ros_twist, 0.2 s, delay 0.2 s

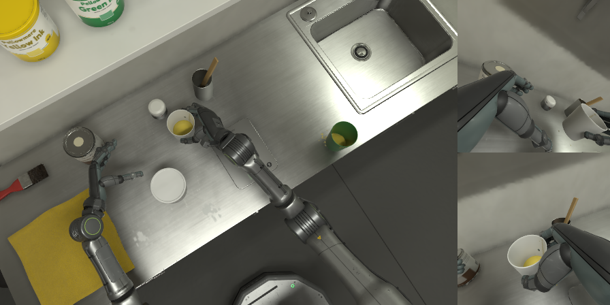R 933 -71 129, 38 64 -67, 86 -50 0, 75, tips 17 15 148, 24 110 151, 5 106 149, -14 105 145, -32 107 130. L 940 143 136, 16 -89 -42, -98 -17 0, 114, tips 18 13 147, 25 -124 148, 5 -125 149, -15 -125 145, -33 -119 124. Camera 555 -11 1267, 20 -12 -97, -53 -85 0

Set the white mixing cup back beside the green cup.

right_twist: {linear: {x: -0.045, y: -0.232, z: 0.000}, angular: {x: 0.00, y: 0.00, z: 0.00}}
right_gripper: {position: 0.060}
right_thumb: {thumb_x: 0.000, thumb_y: 0.000, thumb_z: 0.000}
right_index: {index_x: 0.000, index_y: 0.000, index_z: 0.000}
right_middle: {middle_x: 0.000, middle_y: 0.000, middle_z: 0.000}
right_ring: {ring_x: 0.000, ring_y: 0.000, ring_z: 0.000}
right_little: {little_x: 0.000, little_y: 0.000, little_z: 0.000}
left_twist: {linear: {x: 0.000, y: -0.002, z: 0.001}, angular: {x: 0.00, y: 0.00, z: 0.00}}
left_gripper: {position: 0.114}
left_thumb: {thumb_x: 0.000, thumb_y: 0.000, thumb_z: 0.000}
left_index: {index_x: 0.000, index_y: 0.000, index_z: 0.000}
left_middle: {middle_x: 0.000, middle_y: 0.000, middle_z: 0.000}
left_ring: {ring_x: 0.000, ring_y: 0.000, ring_z: 0.000}
left_little: {little_x: 0.000, little_y: 0.000, little_z: 0.000}
